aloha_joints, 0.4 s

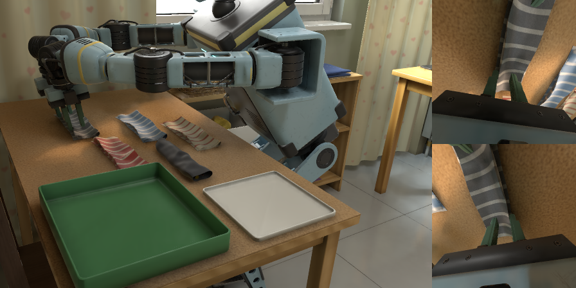R joints 120 24 -85 66 91 -99 -56, 612 -181 30, -18 -1 -98, 97 15 -18, 25. L joints 122 -9 -87 42 94 -96 -29, 588 -54 31, -17 -1 -99, -97 -16 17, 25. Torso joints 280. Base. Camera 679 1203 506, -37 -84 -40, -92 38 5
[2.128, -0.162, -1.525, 0.733, 1.638, -1.668, -0.512, 0.23, 2.099, 0.422, -1.484, 1.158, 1.591, -1.731, -0.983, 0.23, 0.280, 0.000, 0.000, 0.000]

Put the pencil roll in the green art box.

[2.136, -0.137, -1.534, 0.797, 1.605, -1.634, -0.475, 0.37, 2.099, 0.446, -1.477, 1.205, 1.560, -1.688, -0.963, 0.36, 0.279, 0.000, 0.000, 0.000]
